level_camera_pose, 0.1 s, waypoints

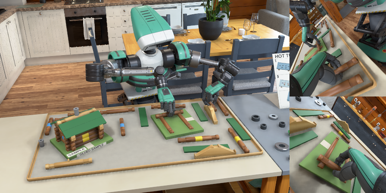R 97 770 1429, 1 100 0, 31 -1 -95, 15, tips 14 29 125, 23 59 126, 6 59 125, -10 43 56, -22 42 51. L 335 785 1559, 1 100 0, 99 -1 14, 16, tips 15 -31 124, 24 -62 125, 6 -63 125, -10 -40 65, -21 -39 59. Base. Camera 1627, -2 42 91, 100 4 0
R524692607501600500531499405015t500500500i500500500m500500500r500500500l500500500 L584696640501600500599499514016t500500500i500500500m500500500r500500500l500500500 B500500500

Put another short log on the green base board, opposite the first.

R524693607501600500531499405002t500499500i500501500m500501500r500499500l501500500 L584692640500600500599500514001t501483495i498509497m499508497r500500498l500500498
